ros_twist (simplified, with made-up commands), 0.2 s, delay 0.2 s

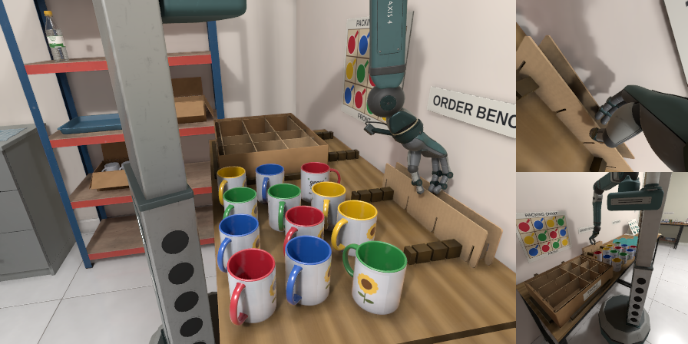R 456 -348 93, -13 -26 -96, 94 -33 -4, 18, tips 15 30 124, 21 63 125, 4 64 125. Base. Camera -190 -738 442, 42 81 -41, 88 -47 -5

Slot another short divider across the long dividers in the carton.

twist: {linear: {x: 0.000, y: 0.000, z: 0.000}, angular: {x: 0.00, y: 0.00, z: 0.00}}
gripper: {position: 0.010}
thumb: {thumb_x: -0.001, thumb_y: 0.020, thumb_z: 0.001}
index: {index_x: 0.000, index_y: -0.023, index_z: -0.001}
middle: {middle_x: -0.001, middle_y: -0.022, middle_z: 0.002}
cmd_vel: {linear: {x: 0.000, y: 0.000}, angular: {z: 0.00}}
